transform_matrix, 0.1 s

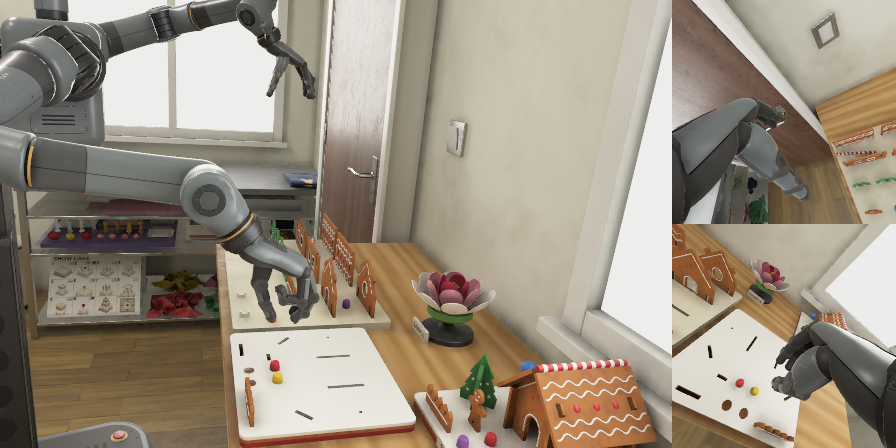R 327 -624 141, 5 1 -100, 96 -27 4, 20, tips 17 29 124, 25 65 125, 6 65 125, -13 40 66. L 605 36 429, 0 0 -100, -100 0 0, 96, tips 17 13 122, 29 -106 123, 6 -107 125, -18 -107 121. Base. Camera 28 -1312 513, 46 84 -29, 88 -46 8
right matrix: 0.269 0.962 0.046 0.327 0.963 -0.269 0.007 -0.624 0.019 0.043 -0.999 0.141; gripper: 0.020; thumb: 0.017 0.029 0.124; index: 0.025 0.065 0.125; middle: 0.006 0.065 0.125; ring: -0.013 0.040 0.066
left matrix: 0.000 -1.000 0.000 0.605 -1.000 0.000 0.000 0.036 0.000 0.000 -1.000 0.429; gripper: 0.096; thumb: 0.017 0.013 0.122; index: 0.029 -0.106 0.123; middle: 0.006 -0.107 0.125; ring: -0.018 -0.107 0.121
base: 0.000 0.000 0.000

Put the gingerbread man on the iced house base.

right matrix: 0.267 0.963 0.046 0.365 0.964 -0.267 0.008 -0.588 0.020 0.042 -0.999 0.153; middle: 0.006 0.064 0.125; ring: -0.013 0.041 0.066
left matrix: 0.000 -1.000 0.000 0.606 -1.000 0.000 0.000 0.036 0.000 0.000 -1.000 0.428
